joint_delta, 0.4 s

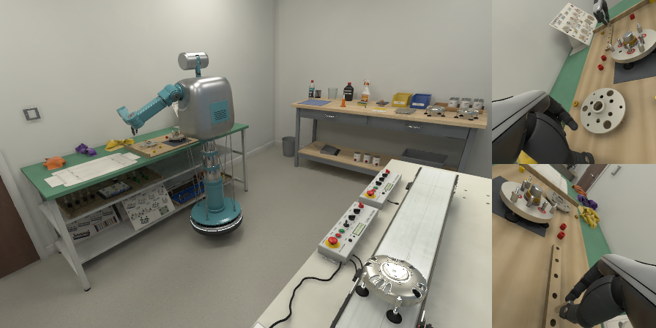R joints 63 43 -78 63 106 -47 -58, 543 -261 83, 0 0 -100, 48 88 0, 0, tips 15 36 125, 16 56 126, 7 44 68. L joints 29 57 -23 92 80 -65 -33, 479 356 165, 0 0 -100, -71 70 0, 25, tips 15 -19 125, 15 -75 125, 6 -44 74. Torso joints 410. Base. Camera -1534 1245 739, 62 -67 -41, -75 -66 -4

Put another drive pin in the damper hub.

R555492431662392538704501t501506498i501494498m500500500 L500501500501500499501499t500500500i500501500m500501499
